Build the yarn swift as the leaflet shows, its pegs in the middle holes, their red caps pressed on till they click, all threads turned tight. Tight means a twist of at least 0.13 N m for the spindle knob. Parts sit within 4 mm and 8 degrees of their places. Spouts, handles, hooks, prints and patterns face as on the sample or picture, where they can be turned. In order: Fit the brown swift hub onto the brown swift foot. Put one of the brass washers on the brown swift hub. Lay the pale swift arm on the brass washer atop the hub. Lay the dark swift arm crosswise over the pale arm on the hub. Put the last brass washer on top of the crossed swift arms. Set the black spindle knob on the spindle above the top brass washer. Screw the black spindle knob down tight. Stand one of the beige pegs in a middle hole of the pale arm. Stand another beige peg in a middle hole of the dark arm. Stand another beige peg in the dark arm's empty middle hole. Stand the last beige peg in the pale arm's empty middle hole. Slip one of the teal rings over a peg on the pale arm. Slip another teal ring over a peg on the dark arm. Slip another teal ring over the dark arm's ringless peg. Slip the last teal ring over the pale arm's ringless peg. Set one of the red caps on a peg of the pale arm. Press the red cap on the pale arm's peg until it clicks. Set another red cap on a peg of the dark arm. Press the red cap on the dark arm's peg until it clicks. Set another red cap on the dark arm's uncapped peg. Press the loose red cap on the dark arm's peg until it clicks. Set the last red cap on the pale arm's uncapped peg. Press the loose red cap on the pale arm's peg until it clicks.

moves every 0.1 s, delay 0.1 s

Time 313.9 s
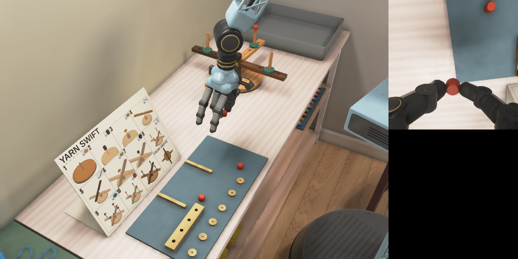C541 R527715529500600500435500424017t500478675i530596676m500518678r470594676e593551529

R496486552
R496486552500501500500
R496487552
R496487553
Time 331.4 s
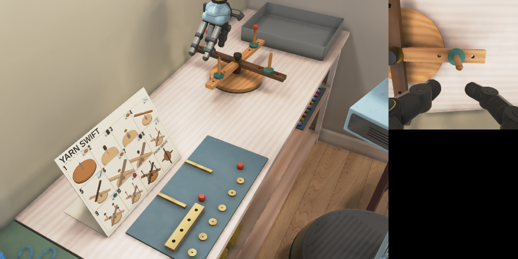C541 R524697600499600498443498418034t500470676i530623659m500527678r470625657e610560562

R507512446500495499500
R507512446500494499500
R508511446500494500500
R508510446500495500500
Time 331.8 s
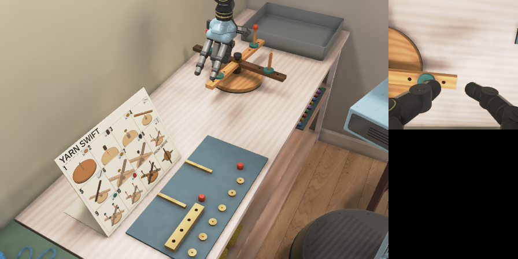C541 R527702577500600499450499413034t500470676i530623659m500527678r470625657e608553553

R508511446499495500500
R507511446499495500500
R508512446500495499500
R508511446500494499500
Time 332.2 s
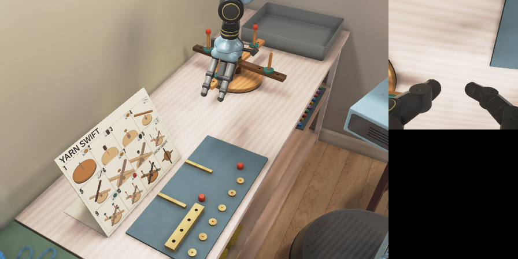C541 R531707554499600499457499410034t500470676i530623659m500527678r470625657e606549544

R508511446500494500500
R508511447500495500500
R508511446500495500500
R507511445500495500500
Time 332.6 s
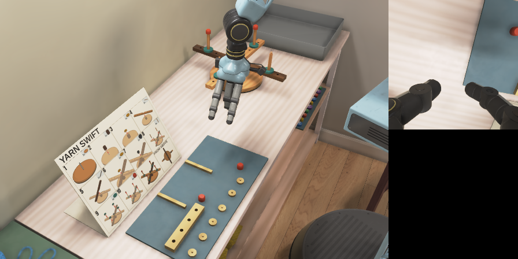C541 R535712531500600500464500407034t500470676i530623659m500527678r470625657e600547533

R508511446500495500500
R508512446500496500500
R508515448500497500500
R507520451500498500500
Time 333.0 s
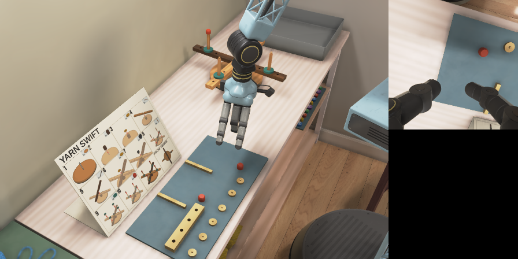C541 R538717508500600500471500404034t500470676i530623659m500527678r470625657e593547520

R505529464
R503535478
R502530491
R501520497
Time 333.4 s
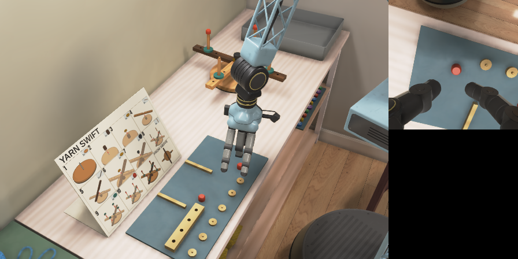C541 R540729492500600501472501404034t500470676i530623659m500527678r470625657e582552507

R501509500
hold
hold
hold
